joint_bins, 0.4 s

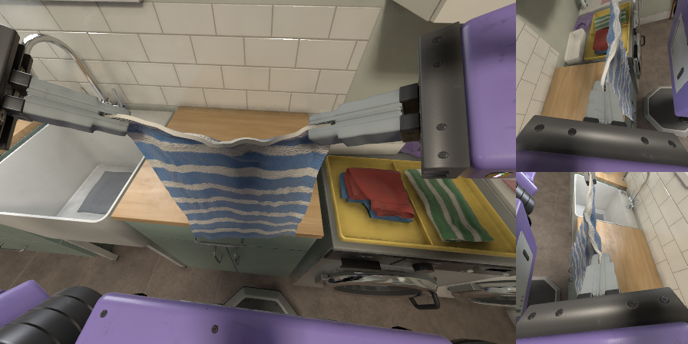R joints 147 66 95 130 -23 -66 173, 282 -45 442, 30 79 -53, 87 0 50, 3. L joints 131 87 113 128 -7 -95 170, 281 185 435, 34 -74 -58, -86 -1 -50, 3. Torso joints 705. Base. Head 6 52. Camera 125 8 564, 61 6 -79, 10 -99 0

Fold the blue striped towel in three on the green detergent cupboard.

128 128 128 128 128 128 128 0 128 128 128 128 128 128 128 0 128 128 128 128 128 128
